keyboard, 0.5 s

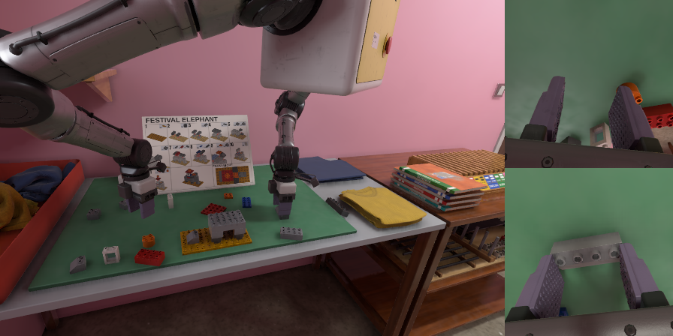R 116 442 740, 0 100 0, 18 0 -98, 56. L -302 401 627, 1 100 0, 85 -1 -52, 46. Base. Camera 486, 2 38 92, 100 -4 0

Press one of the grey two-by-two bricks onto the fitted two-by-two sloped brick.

R> x9 L> a110 f5 w33 q29
